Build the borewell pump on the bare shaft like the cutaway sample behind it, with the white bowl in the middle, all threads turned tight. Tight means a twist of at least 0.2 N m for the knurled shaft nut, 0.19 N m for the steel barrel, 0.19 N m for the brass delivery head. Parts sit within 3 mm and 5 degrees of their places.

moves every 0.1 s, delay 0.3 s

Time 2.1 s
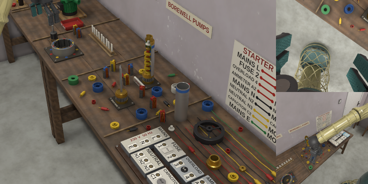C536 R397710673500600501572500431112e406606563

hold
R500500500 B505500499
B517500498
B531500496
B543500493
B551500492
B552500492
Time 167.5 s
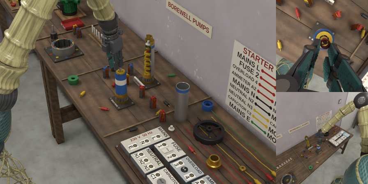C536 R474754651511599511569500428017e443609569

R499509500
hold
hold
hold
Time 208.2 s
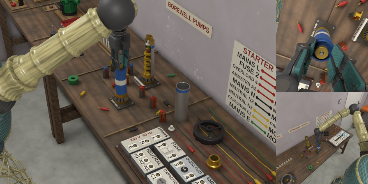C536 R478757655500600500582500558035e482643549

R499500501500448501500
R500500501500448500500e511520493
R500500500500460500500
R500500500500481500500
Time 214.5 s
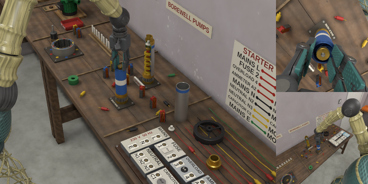C536 R479757655500600500407500538035e418609605

R500500500501451501500
R500500501500451500500e532504470
R500499501500451500500
R500499500500450500500
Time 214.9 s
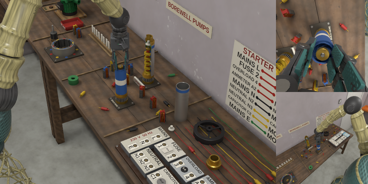C536 R479757655500600500401500488035e427609597

R500500500501450501500
R499500500500451501500e534513470
R500500500500451500500
R500500500500452500500e531516473
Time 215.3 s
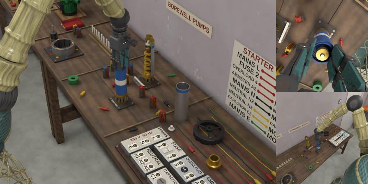C536 R479757655500600500436500423035e440611584

R499499500500452500500
R500499500500451501500
R500500500500454501500e529521477
R500501500500471500500
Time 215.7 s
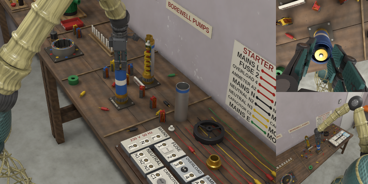C536 R479757655500600500505500400035e454617572

hold
R498499501500499500500
hold
R500500500500501500465
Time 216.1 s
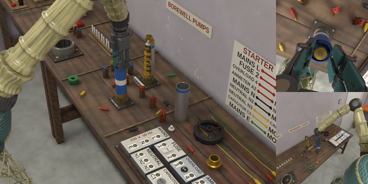C536 R479757655500600500562500422035e465624563

hold
R500500500500500500500
hold
R502499499500503500500
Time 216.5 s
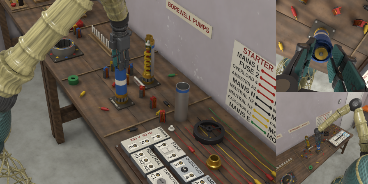C536 R479757655500600500563500422034e465624563

R502499499500518500500
R501500500500533500500e482486514
R501500500500541499500
R501500500500543499500e474483521
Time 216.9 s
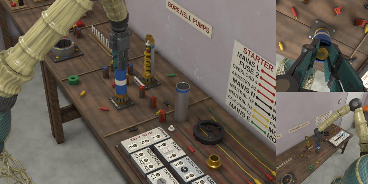C536 R478757655500600500562500421021e464624563

R501500499499543499500
R502500499499543499500
R501500499499542499500e472487525
R501500499499541499500
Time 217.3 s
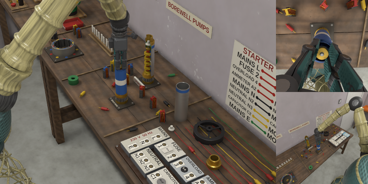C536 R478757655499600501511501401021e456618570

R501500499499535499500
R501500499498529499500
R501500500498526499500e482495518
R501500500499526499500
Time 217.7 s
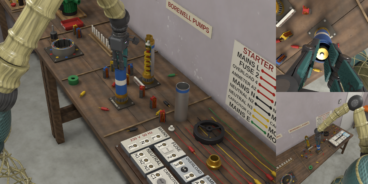C536 R478757655499600501450501413021e445613580

R502500499499526500500
R501500499499525500500
R501500499499525499500
R501500499499524499500
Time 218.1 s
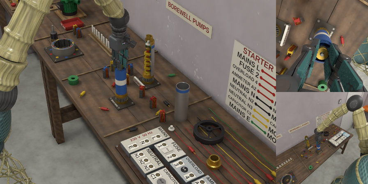C536 R478757655500600501419500441021e437610587

R501500499499515499500
R501500499499505499500
hold
hold
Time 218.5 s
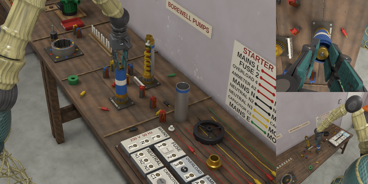C536 R478757655500600501403500474021e430609594

R501500499500509500500e497500504
R501500499500516500500
R501500499499512500500
hold
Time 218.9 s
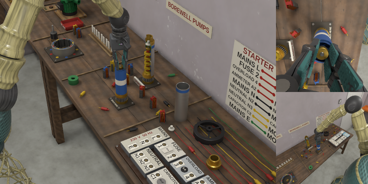C536 R478757655500600500402500479021e429609595

hold
R501500499500508499500
R501500499499516499500e491500509
R501500499499512499500
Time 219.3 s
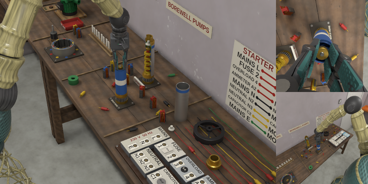C536 R478757655500600500400500495021e426609597

hold
hold
R501500499500509500500
R501500499500516500500
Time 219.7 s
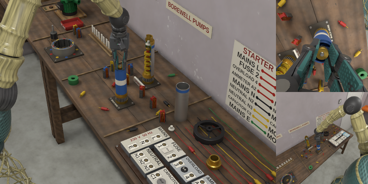C536 R478757655500600500400500510021e424609599

R501500499500512499500
hold
hold
R501500499499508500500
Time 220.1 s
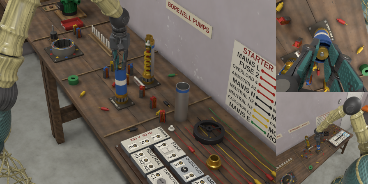C536 R478757655499600501402499522021e422609601

R501500499499516499500
R501500499499512499500
hold
hold
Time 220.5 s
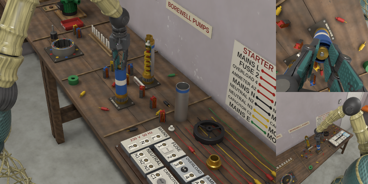C536 R478757655499600501405499530021e421609603

R501500499500509499500
R501500499500516499500
R501500499499512499500
hold
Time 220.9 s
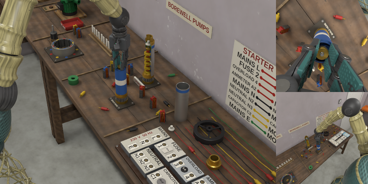C536 R478757655500600500408499540021e418609605

hold
R501500499499509500500
R501500499499516499500e480505519
R501500499500511499500e481505517
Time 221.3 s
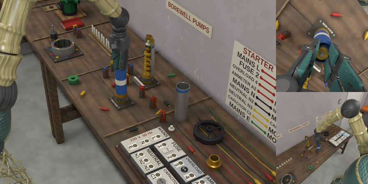C536 R478757655500600500416499554021e415610608

hold
hold
hold
R501500499499500499514
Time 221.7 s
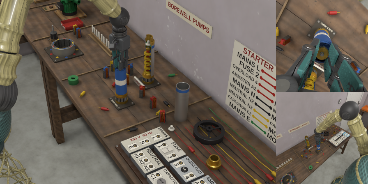C536 R478757655499600501425499566021e411611612

hold
hold
R500500500500500500500
R500500500500488500500
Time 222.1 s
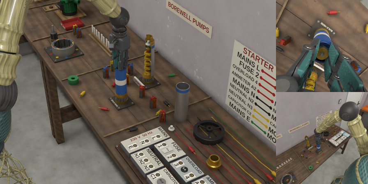C536 R479757655500600500425500567022e410611613

R500500500500467500500
R500500500500452500500e530493471
R500499500500448501500
R500499500501459501500
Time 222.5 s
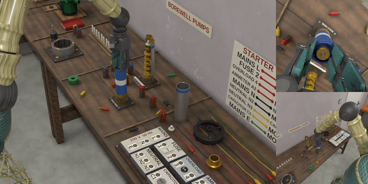C536 R479757655500600500421500561035e411611612

R500500500501481500500
hold
hold
hold
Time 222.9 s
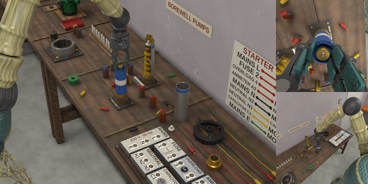C536 R479757655500600500400500502035e423609601

R500500500500500500465
hold
hold
hold
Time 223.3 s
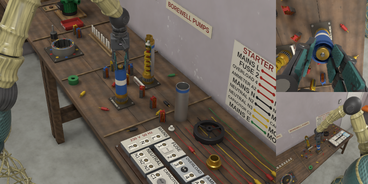C536 R479757655500600500400500493035e423609600

hold
hold
R501500499500505500500
R501500499500513500500
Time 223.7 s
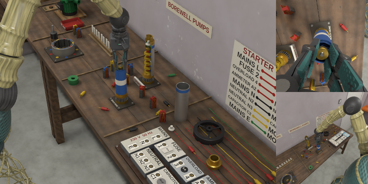C536 R478757655500600500400500492021e424609600

R501500499499519500500
R501500499499521500500e487502512
R501500499499521499500
R501500499499521499500
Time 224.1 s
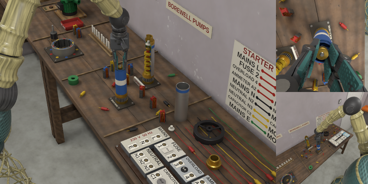C536 R478757655500600501400500501020e422609601

R501500499499521499500
R501500499499521499500e488502513
R501500499499517499500
hold
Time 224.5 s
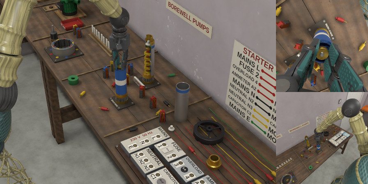C536 R478757655500600500405499532020e416610606

hold
R501500499500508499500
R501500499500515499500
R501500499499518500500
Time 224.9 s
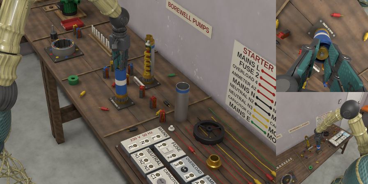C536 R478757655500600500415499552020e413610610

R501500499499518500500
R501500499499512499500
hold
hold
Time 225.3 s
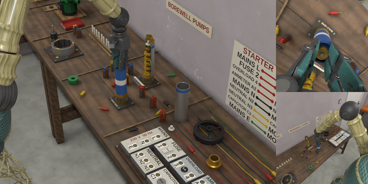C536 R478757655500600500424499565021e410611613

R501500499500502500540
R501500499500502500540
R501500499500502500540
R500500500500501500529
